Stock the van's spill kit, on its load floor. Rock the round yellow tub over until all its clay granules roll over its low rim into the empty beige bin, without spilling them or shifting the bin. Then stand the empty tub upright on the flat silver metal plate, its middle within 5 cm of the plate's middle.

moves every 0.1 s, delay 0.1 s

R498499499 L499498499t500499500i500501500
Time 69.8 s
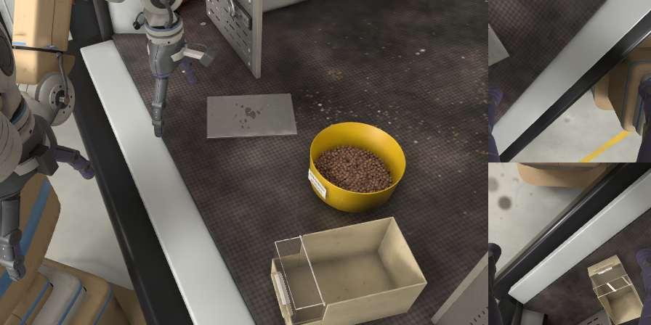C551 R440616322500600500533500594126t500426646i500574647e404576277 L466646405500600500467500406126t500575646i500426647e420576438

L501499499499498499500t500488500i500512500
L503501500498496498500i500512500
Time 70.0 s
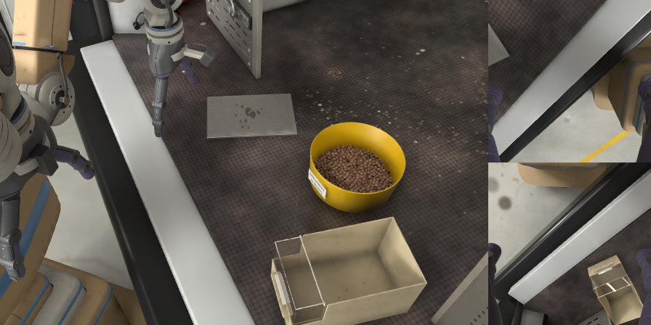C551 R440616322500600500533500594126t500426646i500574647e404576277 L466646405500600500467500405126t500574646i500427647e420576438

L509504500496491497500t500489500i500511500
L515507500494486496500t500493500i500511500
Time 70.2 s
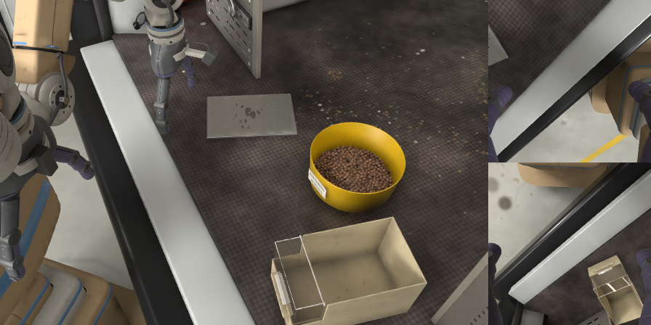C551 R440616322500600500533500594126t500426646i500574647e404576277 L467647405502600498471498404110t500564646i500437647e421577439

L521509501492481495500t500494500i500511500
L525511501490478494500t500495500i500511500e506517516
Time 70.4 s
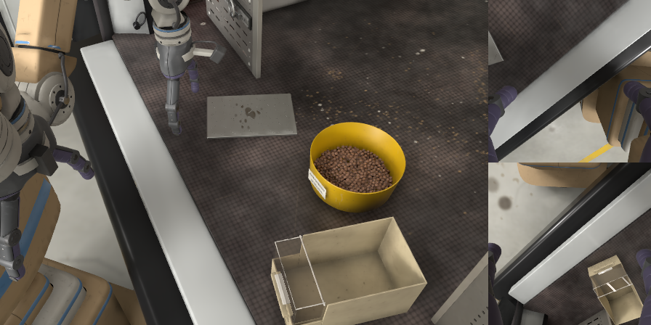C551 R440616322500600500533500594126t500426646i500574647e404576277 L472649405505600493483494402100t500559647i500443647e422579442

L527512500488477493500t500494500i500511500e504519517
L528512500487476494500t500493500i500511500
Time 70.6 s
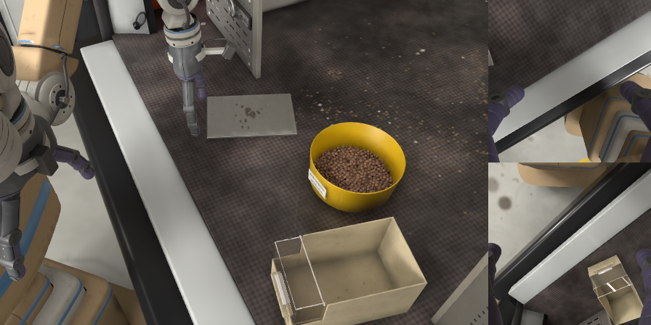C551 R440616322500600500533500594126t500426646i500574647e404576277 L478652405511599487499487401090t500556646i500449647e424583445

L528511501486476495500t500492500i500511500
L528511501486477496500t500492500i500511500
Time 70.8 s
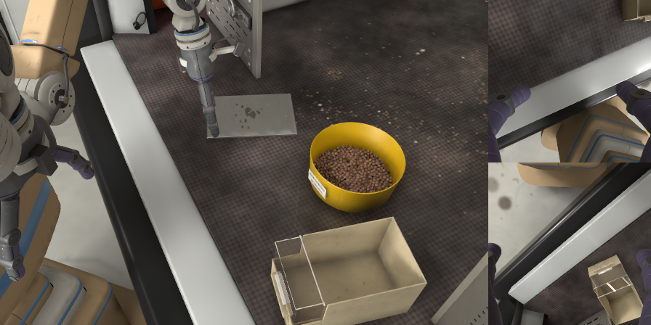C551 R440616322500600500533500594126t500426646i500574647e404575277 L484655405517596479516477404079t500552646i500456647e425588449

L528512500485477497500t500492500i500511500
L528512500484477498500t500492500i500505500
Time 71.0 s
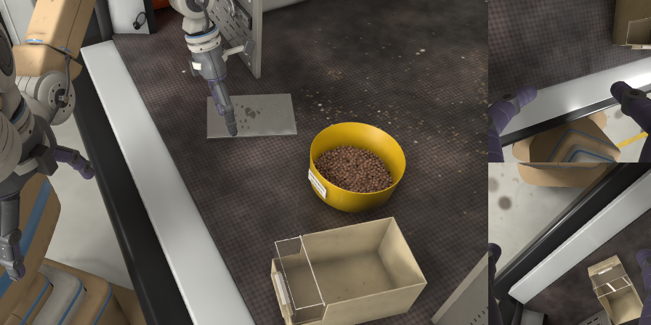C551 R440616322500600500533500594126t500426646i500574647e404575277 L490657405523593473531466411068t500547646i500462647e427594453

L528511500483477498500t500492500i500505500
L527511501483479499500t500489500
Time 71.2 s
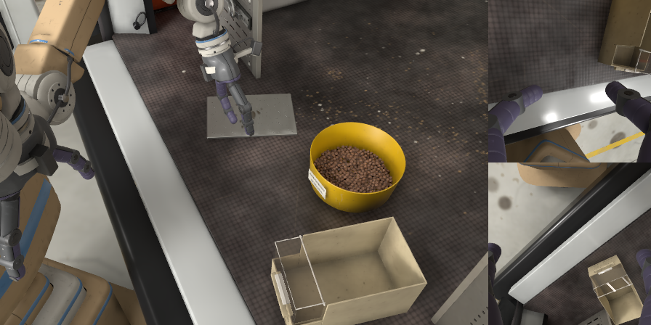C551 R440616322500600500533500594126t500426646i500574647e404575277 L497660405529589466545456422059t500542646i500466647e429600457

L528512501482479500500t500496499i500509498
L528513501481479501500t500486497i500524493
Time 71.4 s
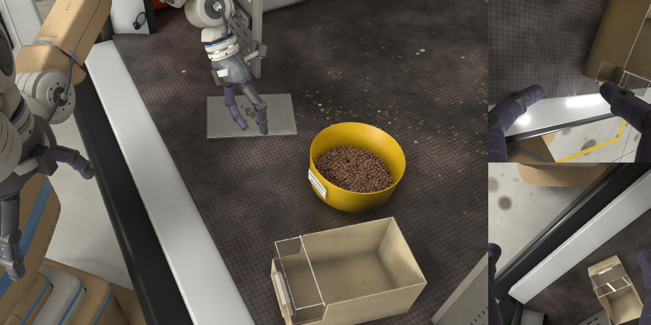C551 R440616322500600500533500594126t500426646i500574647e404575277 L503663405535584459556446436051t500535647i500468647e431608460

L528513500480480502500t500495499i500507499
L527513499481481502500t500499501i500493502
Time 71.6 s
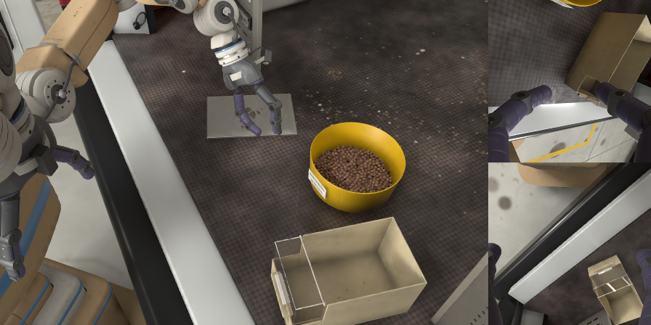C551 R440616322500600500533500594126t500426646i500574647e404575277 L510666405540579453565439454033t500530645i500480644e433617462

L527513499480482503500
L527514500479483504500t500503501
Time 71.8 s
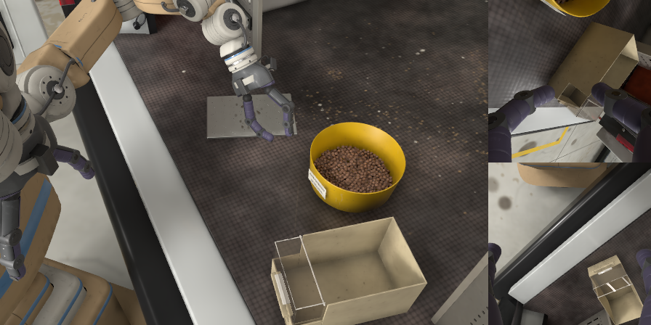C551 R440616322500600500533500594126t500426646i500574647e404575277 L516669405545573448571436472039t500530646i500475646e434624463

L527515501478483504500i500496500
L526515501478484504500
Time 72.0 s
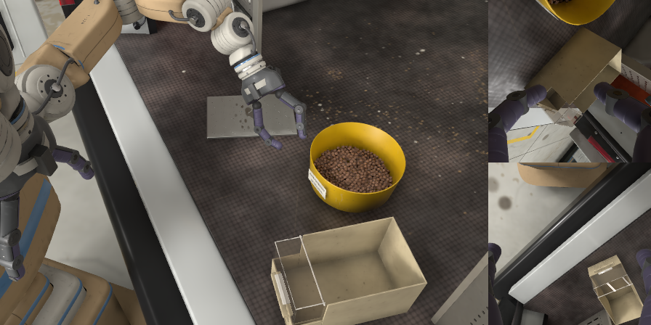C551 R440616322500600500533500594126t500426646i500574647e404575277 L522672405549566443576436492046t500532646i500469647e434626463

L526515502477485505500
L526516501477487506500
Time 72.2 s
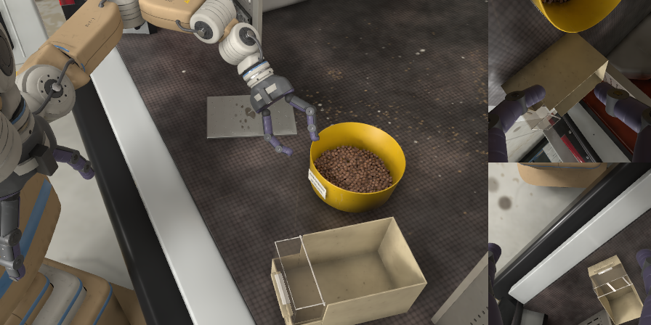C551 R440616322500600500533500594126t500426646i500574647e404575277 L528676405554558438578439512047t500532646i500469647e435628463

L524516501478488506500
L521514501480490506500
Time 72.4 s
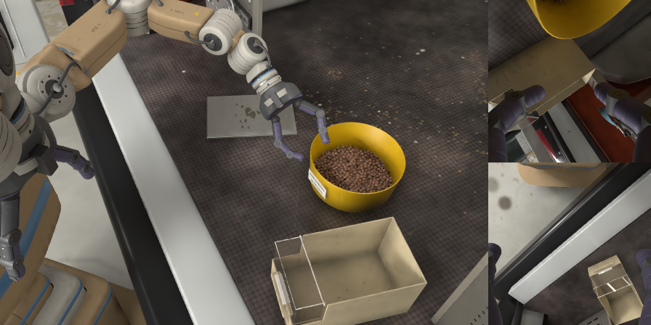C551 R440616322500600500533500594126t500426646i500574647e404575277 L534679405557550434580446528047t500532646i500468647e437632462

L515510500484492504500
L509507500490495502500
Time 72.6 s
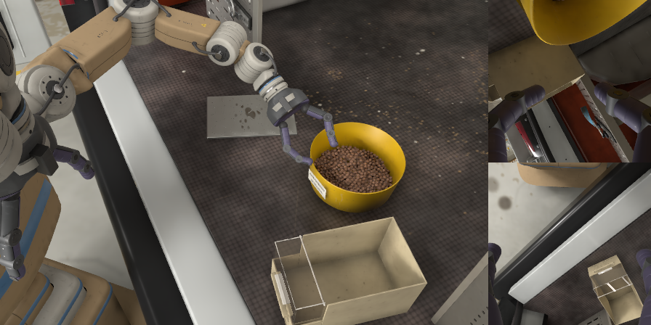C551 R440616322500600500533500594126t500426646i500574647e404575277 L538682405559543432580455541047t500532646i500468647e440637461

L504503500495497501500
hold
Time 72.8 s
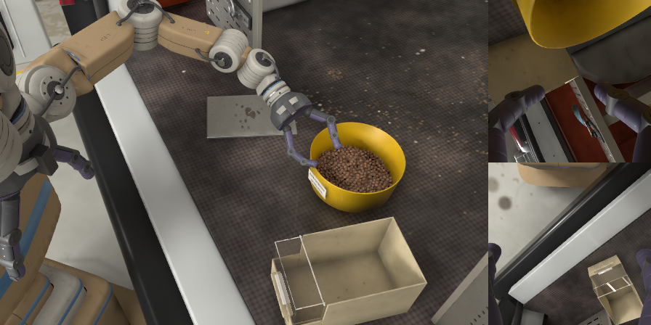C551 R440616322500600500533500594126t500426646i500574647e404575277 L540684405561539431579459546047t500532646i500468647e441640460

hold
hold
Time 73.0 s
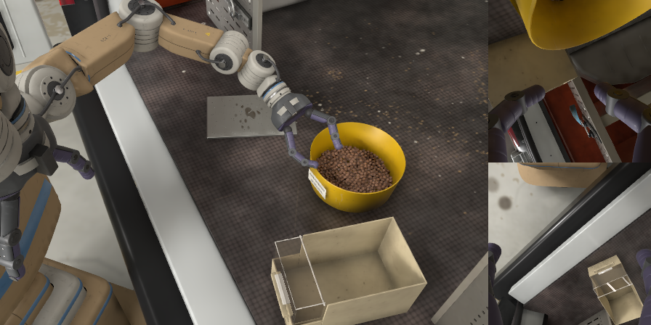C551 R440616322500600500533500594126t500426646i500574647e404575277 L540684405561539431579459547047t500532646i500468647e441640460

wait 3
L498496499
L498495499
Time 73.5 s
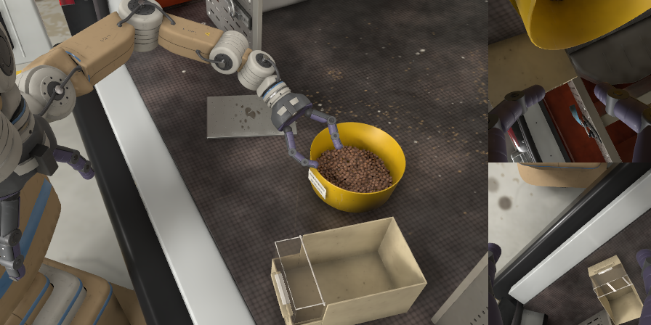C551 R440616322500600500533500594126t500426646i500574647e404575277 L540684405561539431579459547047t500532646i500468647e441640460

hold
hold
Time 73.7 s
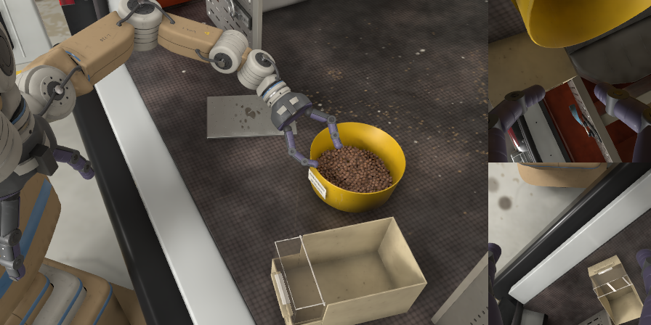C551 R440616322500600500533500594126t500426646i500574647e404575277 L540683405561539431579459547047t500532646i500468647e441640460

L497507499t500497500i500502500
L496518499t500494500i500505500
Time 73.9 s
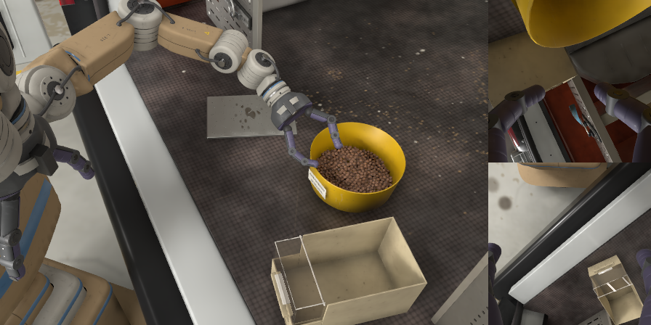C551 R440616322500600500533500594126t500426646i500574647e404575277 L540683405561539431578459547047t500532646i500468647e441640460

L495529499
L494536499t500494500i500505500
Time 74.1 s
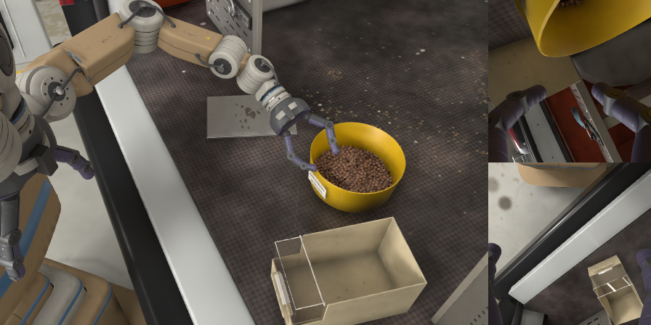C551 R440616322500600500533500594126t500426646i500574647e404575277 L540689405561539431579459546041t500528646i500471647e441641459

L496534499t500494500i500505500
L497528499t500494500i500505500
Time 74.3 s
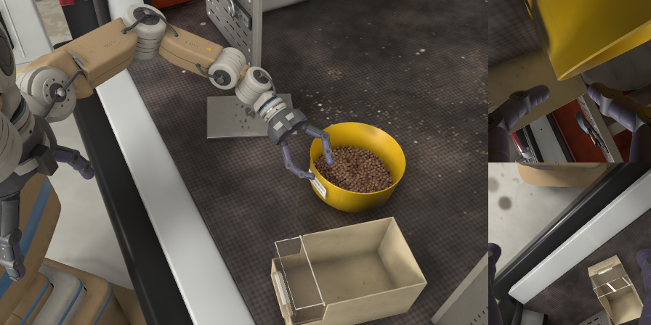C551 R440616322500600500533500594126t500426646i500574647e404575277 L539697405561539431579459546035t500525646i500474647e442645459

L498519499t500494500i500505500
L499509500t500494500i500505500
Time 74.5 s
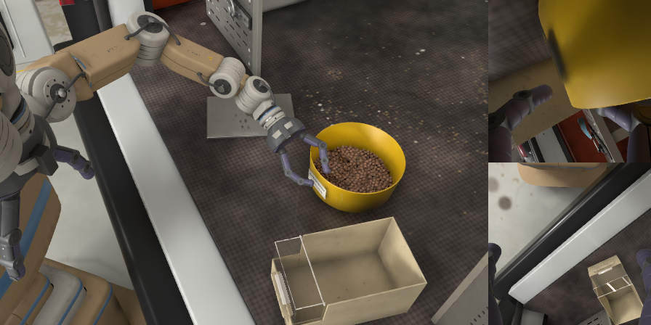C551 R440616322500600500533500594126t500426646i500574647e404575277 L539703405561539431579459546028t500521646i500477647e443648457

L499503500t500494500i500505500
Lt500494500i500505500
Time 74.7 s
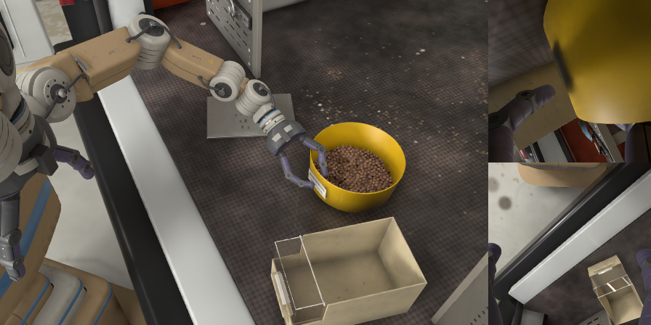C551 R440616322500600500533500594126t500426646i500574647e404575277 L539705405561539431579459546022t500517646i500479647e443650457

Lt500494500i500505500
Lt500494500i500505500
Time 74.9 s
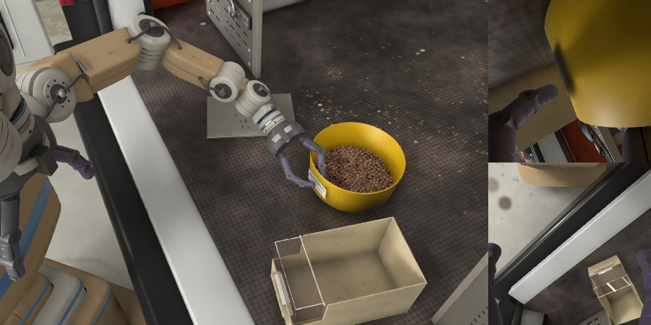C551 R440616322500600500533500594126t500426646i500574647e404575277 L539705405561539431579459547015t500514646i500482647e443650457

Lt500494500i500505500
Lt500500499i500505500
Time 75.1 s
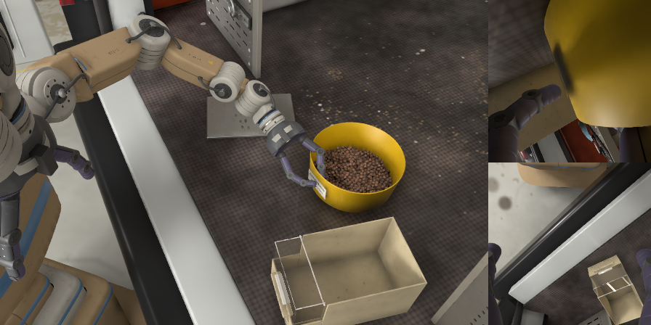C551 R440616322500600500533500594126t500426646i500574647e404575277 L539705405561539431579459547010t500511647i500485647e443650457

Lt500501499i500505500
Li500505500
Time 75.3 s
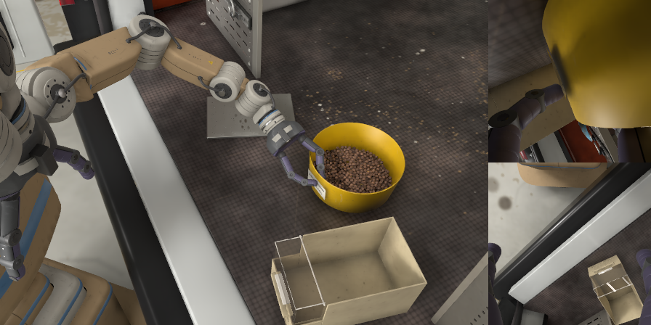C551 R440616322500600500533500594126t500426646i500574647e404575277 L539705405561539431579459547006t500511646i500488647e443650457

Li500505500
Li500505500
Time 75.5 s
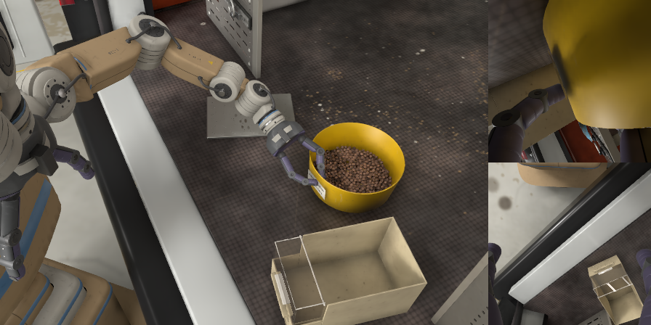C551 R440616322500600500533500594126t500426646i500574647e404575277 L539705405561539431579459547005t500512646i500490647e443650457

Lt500499500i500502500
Lt500487495i500517491
L499497500t500481491i500525485
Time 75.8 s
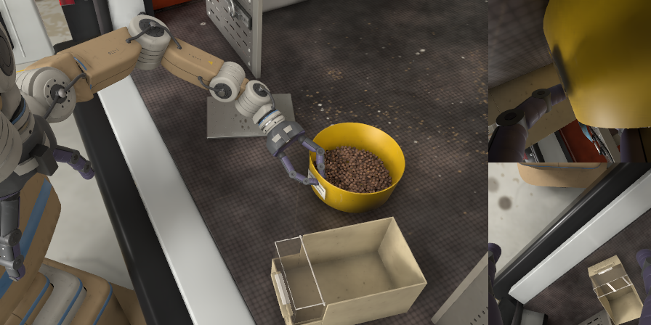C551 R440616322500600500533500594126t500426646i500574647e404575277 L539705405561539431579459547003t500512646i500492647e443650457

L499494500t500486493i500520488
L499488499t500486493i500521488
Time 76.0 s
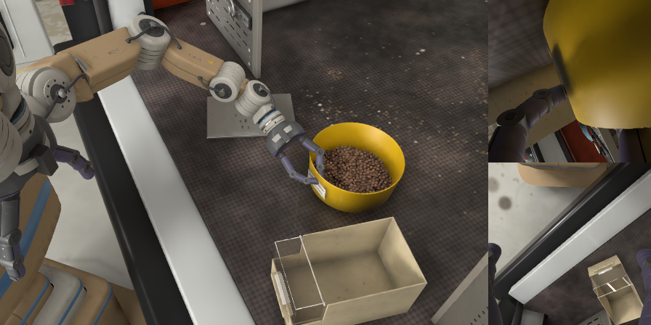C551 R440616322500600500533500594126t500426646i500574647e404575277 L539705405561539431579459547000t500509646i500494646e443650457

L499477499t500483491i500525485
L498467499t500480489i500529482
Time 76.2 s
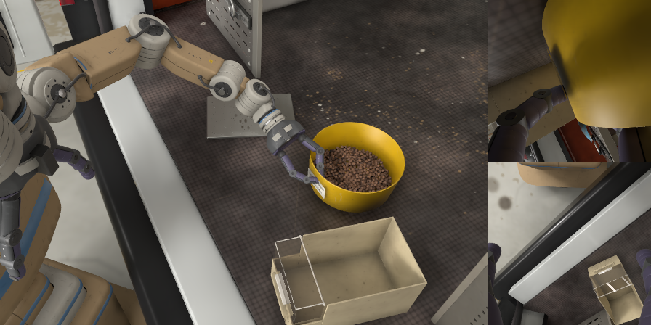C551 R441616322500600500533500594126t500426646i500574647e404575277 L539703405561539431579460547000t500509645i500494646e443649457

L498456498t500477487i500533478
L498450497t500474484i500536474
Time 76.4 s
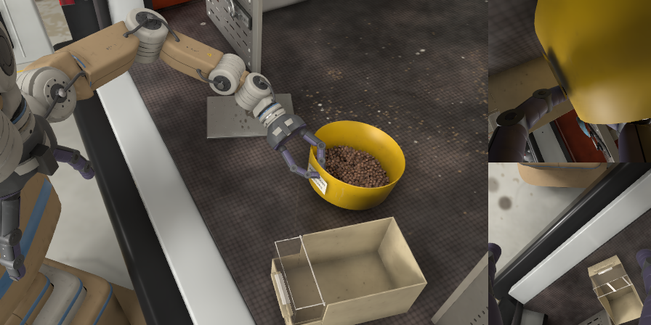C551 R440616322500600500533500594126t500426646i500574647e404575277 L539697405561539431579460547000t500509646i500494646e442645458

L497445496t500471481i500540469
L496443495t500470481
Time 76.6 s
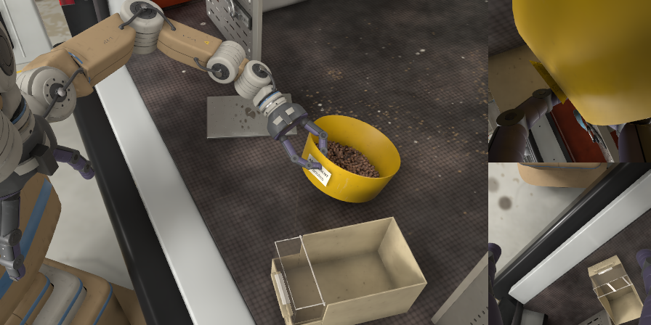C551 R440616322500600500533500594126t500426646i500574647e404575277 L538688404561539431579460547000t500510646i500493646e441640460

L495445493t500471481
L494445490500501499500
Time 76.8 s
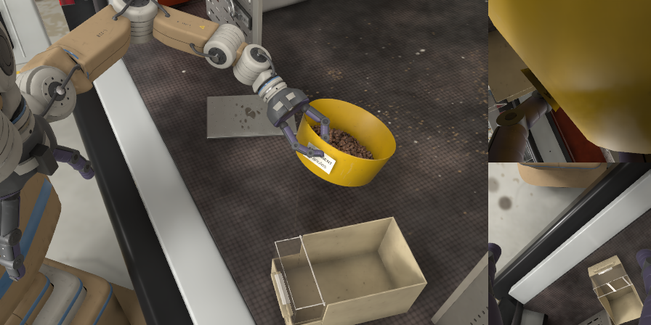C551 R440616322500600500533500594126t500426646i500574647e404575277 L538676403561539431579460547000t500509645i500493646e439635461

L492446487499501500500
L491447484499500502500
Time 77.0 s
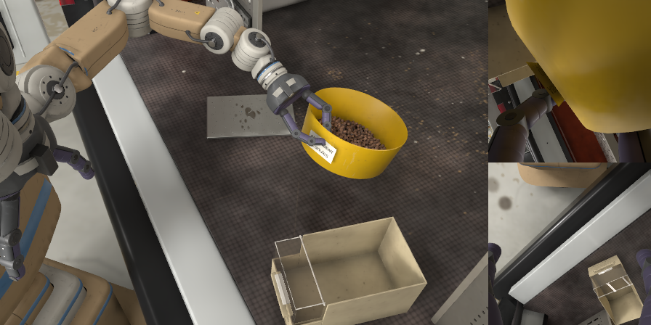C551 R440616322500600500533500594126t500426646i500574647e404575277 L537665401561539431579460547000t500509645i500494646e438632462

L490449480497500505500
L487452476496499507500
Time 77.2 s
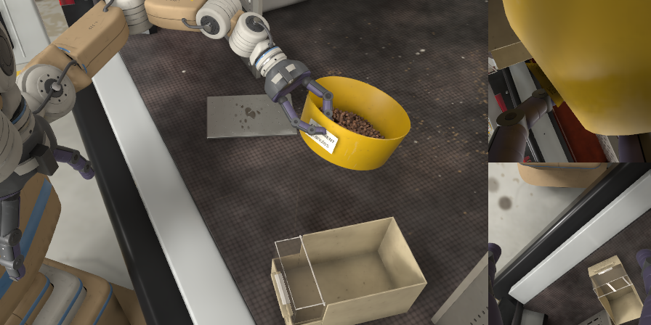C551 R440616322500600500533500594126t500426646i500574647e404575277 L535654398560539431580463548000t500509645i500493646e438631462

L485457472495498509500
L483461467494498510500e530506481
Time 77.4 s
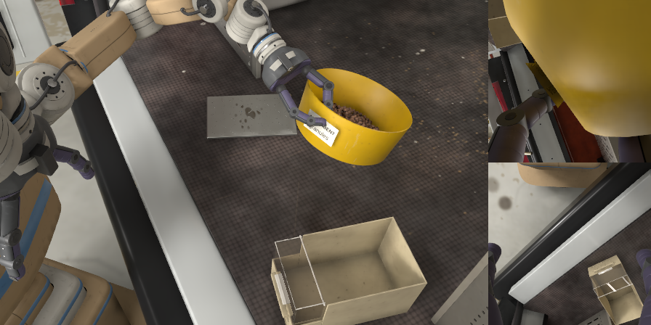C551 R440616322500600500533500594126t500426646i500574647e404575277 L533644393558540430581469550000t500509645i500494646e442634459

L480466461493498511500
L479471458493497511500e525496481
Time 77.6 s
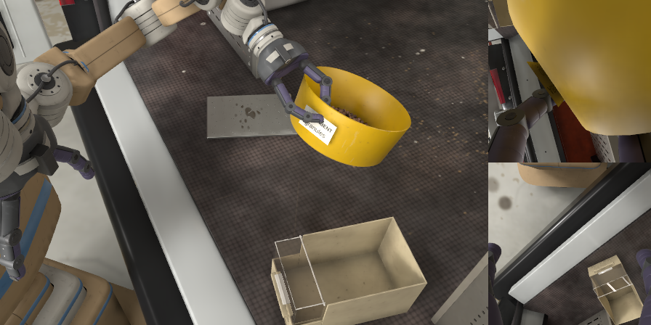C551 R440616322500600500533500594126t500426646i500574647e404575277 L530637387557541429582478553000t500509645i500494646e449636456

L478477457492497511500e519492485
L477482455492497511500e517488486
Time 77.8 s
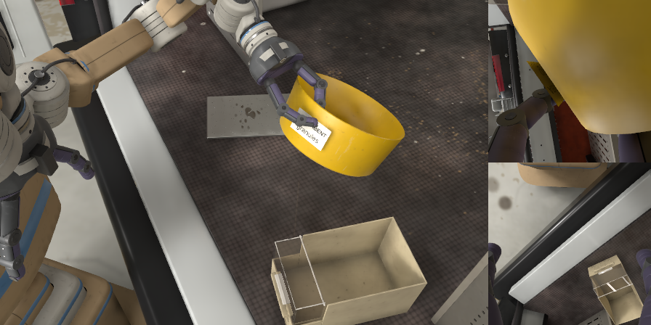C551 R440616322500600500533500594126t500426646i500574647e404575277 L526631378555542428582488556000t500509645i500494646e454635452

L476488454492497511500e516488486
L476492454492497510500e517494483
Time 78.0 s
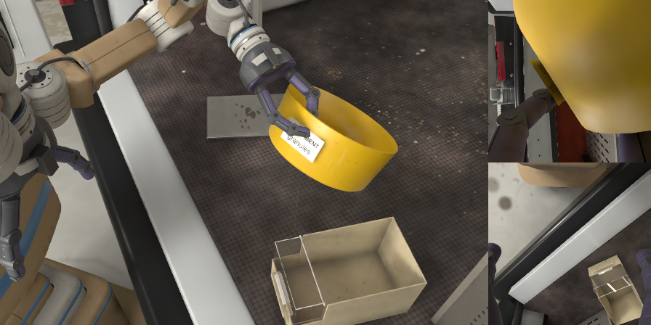C551 R440616322500600500533500594126t500426646i500574647e404575277 L521628368553542427581499558000t500508645i500494646e457633449

L476495453492497510500e517494482
L476497453492497510500e518492479
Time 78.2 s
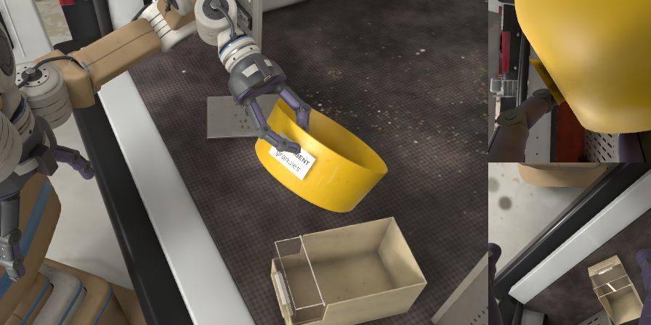C551 R440616322500600500533500594126t500426646i500574647e404575277 L516627359551542425579509560000t500508645i500494646e461631445

L475499453492497510500e519494476
L475501454492497509500e519494473
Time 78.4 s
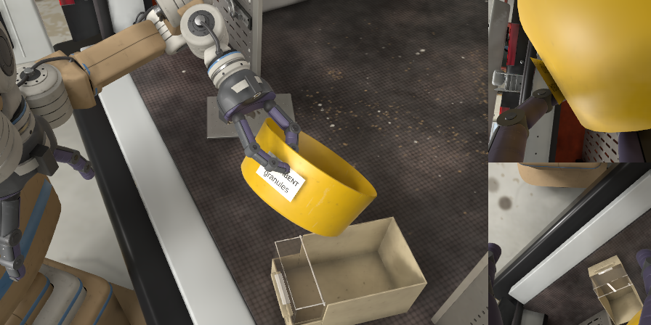C551 R440616322500600500533500594126t500426646i500574647e404575277 L512627349550542424577519561000t500508645i500494646e465629441

L478502458494498507500e516492475
L480502463497499504500e514490476
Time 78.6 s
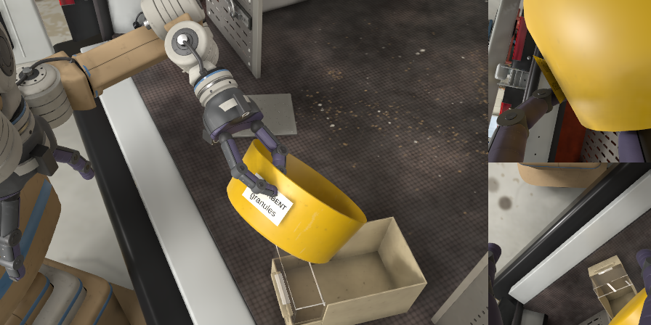C551 R440616322500600500533500594126t500426646i500574647e404575277 L507627339549541423574528562000t500508645i500494646e469628436

L486501474e511493479
L491500484500500500500e507497486
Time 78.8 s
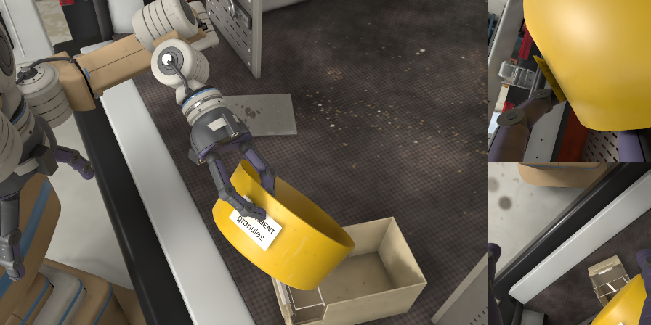C551 R440616322500600500533500594126t500426646i500574647e404575277 L503628331548540422572532561000t500508645i500494646e472625430

R499499500 L495498493e503500495
Le501501499
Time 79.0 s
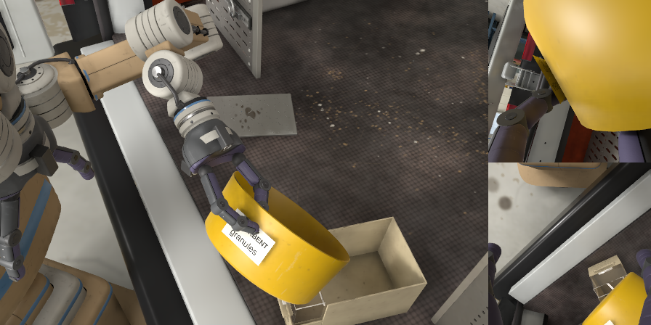C551 R440616322500600500533500594126t500426646i500574647e404576277 L501629327548540422572533561000t500508645i500494646e473624427

hold
hold
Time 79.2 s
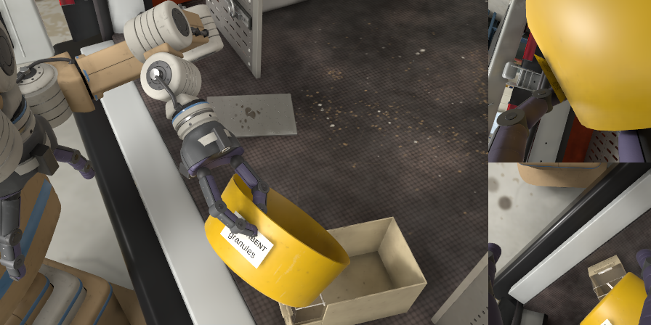C551 R441616322500600500533500594126t500426646i500574647e404575277 L501629327548540422572533561000t500508645i500494646e473624427

L498497500501500499500
hold
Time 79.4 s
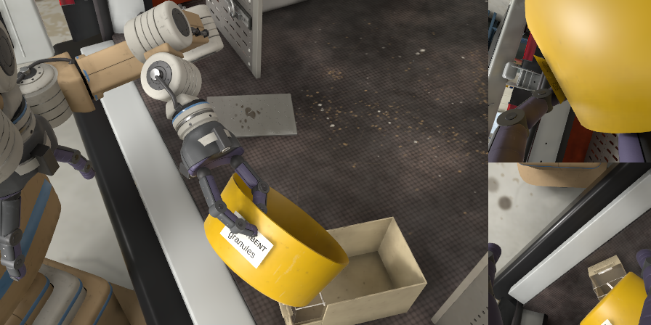C551 R441616322500600500533500594126t500426646i500574647e404576277 L501629327548540422572533561000t500508645i500494646e473624427

hold
hold
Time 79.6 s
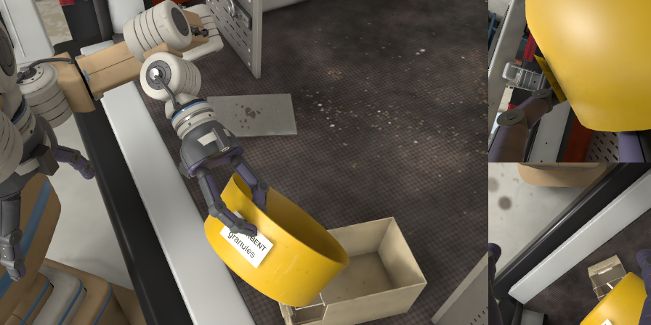C551 R441616322500600500533500594126t500426646i500574647e404575277 L501629327548540422572533561000t500508645i500494646e473624427

hold
hold
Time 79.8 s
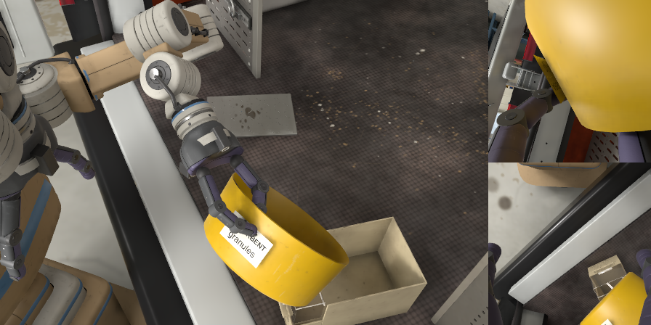C551 R441616322500600500533500594126t500426646i500574647e404575277 L501629327548540422572533561000t500508645i500494646e473624427

hold
hold
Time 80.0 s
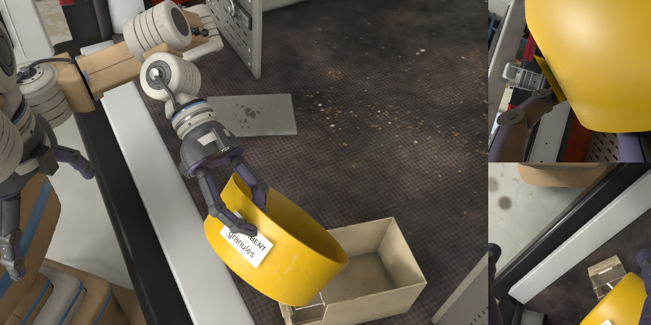C551 R441616322500600500533500594126t500426646i500574647e404575277 L501629327548540422572533561000t500508645i500494646e473624427

hold
hold
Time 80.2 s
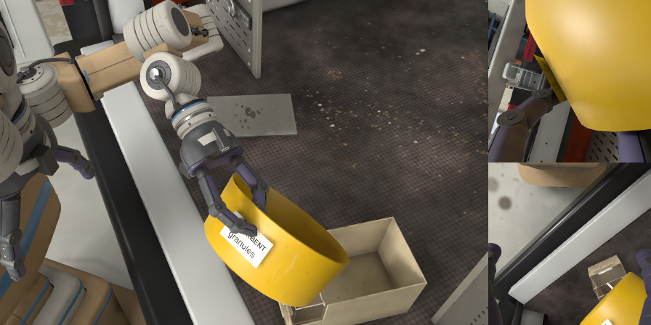C551 R441616322500600500533500594126t500426646i500574647e404575277 L501629327548540422572533561000t500508645i500494646e473624427

hold
hold
